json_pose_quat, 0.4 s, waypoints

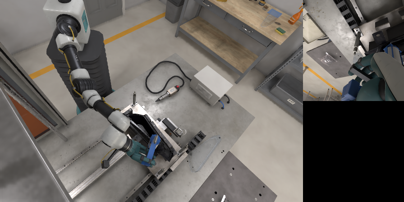R 482 -823 425, 91 -40 -9, -4 14 -99, 47, tips 15 12 127, 25 78 127, 3 68 127, -16 72 124, -28 81 110. Base. Camera 394 -947 1182, 11 50 -86, 99 -2 11
{"arm": {"position": [0.482, -0.823, 0.425], "rotation": [0.398, -0.368, 0.640, -0.545], "gripper": 0.047, "thumb": [0.015, 0.012, 0.127], "index": [0.025, 0.078, 0.127], "middle": [0.003, 0.068, 0.127], "ring": [-0.016, 0.072, 0.124], "little": [-0.028, 0.081, 0.110]}, "base": [0.000, 0.000, 0.000]}

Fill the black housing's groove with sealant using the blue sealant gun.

{"arm": {"position": [0.481, -0.822, 0.426], "rotation": [0.403, -0.360, 0.646, -0.539], "gripper": 0.035, "thumb": [0.017, 0.029, 0.126], "index": [0.025, 0.085, 0.127], "middle": [0.003, 0.076, 0.127], "ring": [-0.016, 0.068, 0.124], "little": [-0.026, 0.083, 0.109]}, "base": [0.000, 0.000, 0.001]}
